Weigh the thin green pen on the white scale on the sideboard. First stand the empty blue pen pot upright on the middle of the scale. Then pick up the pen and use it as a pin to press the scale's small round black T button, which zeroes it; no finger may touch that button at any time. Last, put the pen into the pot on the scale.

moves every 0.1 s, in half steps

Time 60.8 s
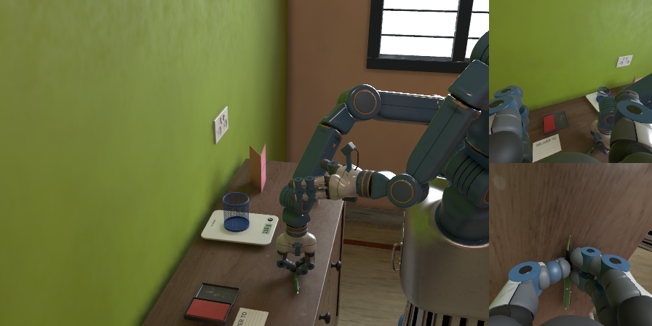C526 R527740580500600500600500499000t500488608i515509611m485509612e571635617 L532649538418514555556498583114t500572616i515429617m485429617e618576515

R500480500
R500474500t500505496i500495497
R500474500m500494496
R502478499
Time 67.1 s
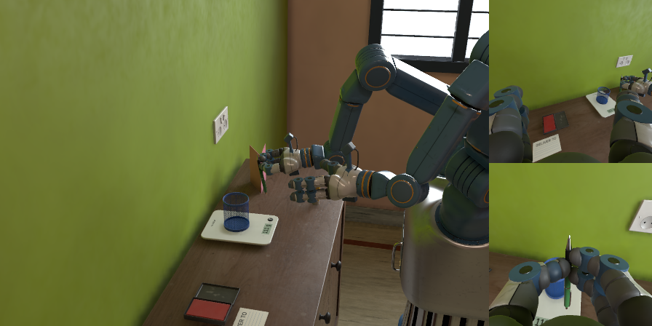C526 R506689644402519509509500600000t500488608i516508611m485508612e582608619 L533649538418514555556498583114t500572616i515429617m485429617e618576515

R422450484499496498500e511482497
R408478479499496498500e493514490
R410502477499496498500e479536494
R435532484e470550497
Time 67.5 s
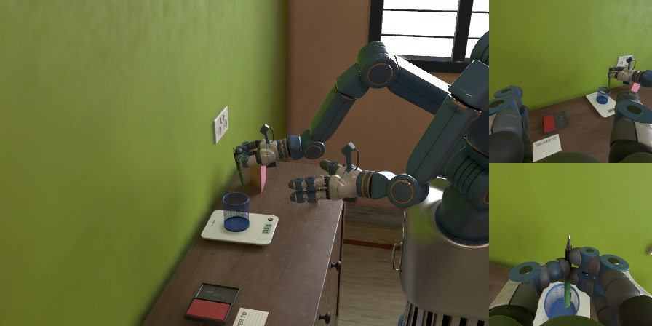C526 R487684639402520505505500600000t500488608i516508611m485508612e582609618 L532649538418514555555498583114t500572616i515429617m485429617e618576515

R464558490499498498500e467558495
R490572495
R510574497
R517570501
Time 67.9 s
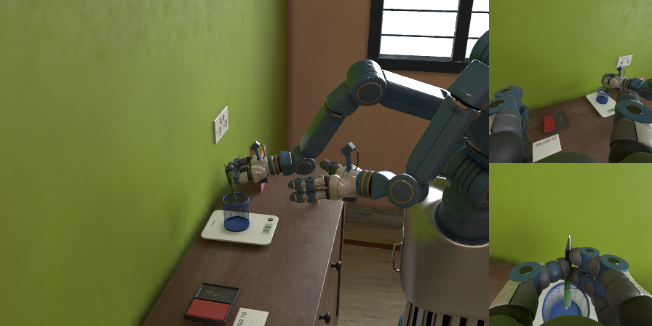C526 R484698638402521505505500600000t500488608i516508611m485508612e575621618 L532649538418514555556498583114t500572616i515429617m485429617e618576515

R515566500e482552495
R511550501
R508532500
R506516498
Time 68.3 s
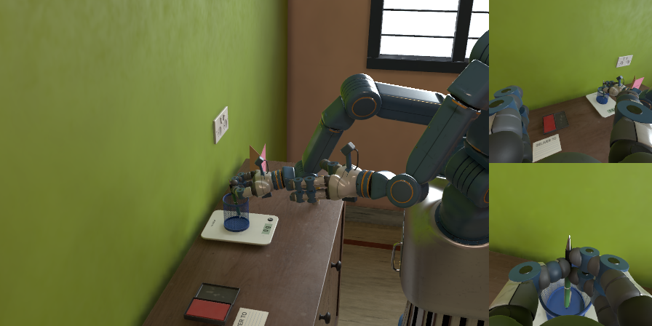C526 R486709638402521505505500600000t500488608i516508611m485508612e572630617 L532649538418514555556498583114t500572616i515429617m485429617e618575515

hold
hold
R500498500
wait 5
R502498501t500505496i499494495m500495496
